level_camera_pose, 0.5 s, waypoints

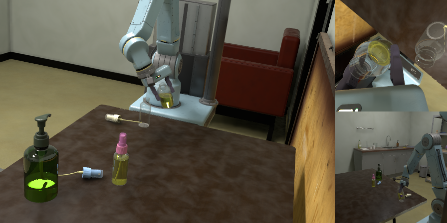R 24 475 1365, 53 85 0, -79 50 -36, 46. Base. Camera 588, 4 36 93, 99 -11 0
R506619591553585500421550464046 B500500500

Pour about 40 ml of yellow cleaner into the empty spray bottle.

R499619602562577517426564479044
